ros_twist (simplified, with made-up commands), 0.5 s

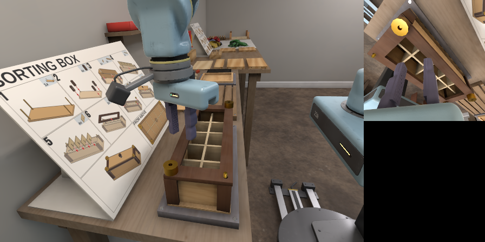R 535 272 124, -1 4 -100, 88 -47 -3, 29. Base. Camera 443 574 297, 23 -86 -46, -97 -22 -7

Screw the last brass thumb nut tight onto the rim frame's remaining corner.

twist: {linear: {x: -0.020, y: -0.127, z: 0.000}, angular: {x: 0.13, y: -0.10, z: 1.79}}
gripper: {position: 0.029}
cmd_vel: {linear: {x: 0.000, y: 0.000}, angular: {z: 0.000}}
